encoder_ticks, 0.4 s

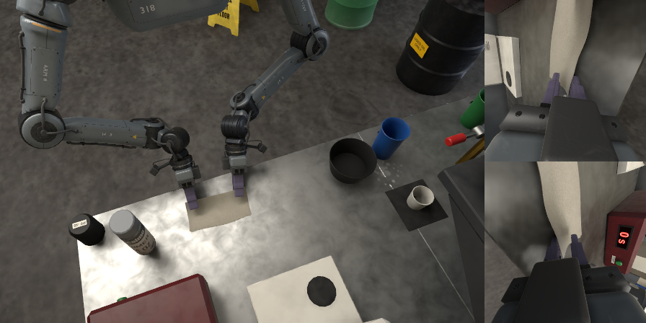R joints 38 33 -111 101 47 -67 -24, 404 -117 28, 70 -4 -71, 71 -3 70, 24. L joints 12 27 -75 98 32 -47 -46, 412 30 29, 68 -21 -70, -71 4 -71, 24. Torso joints 639. Base. Camera 848 -74 1016, -47 13 -87, 32 95 -3
2480,2427,787,3199,2583,1287,1774,24,2186,2358,1196,3169,2408,1512,1523,24,639,0,0,2048

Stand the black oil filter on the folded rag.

2540,2444,670,3299,2778,1241,1695,78,2165,2429,1179,3289,2469,1478,1476,64,639,0,0,2048
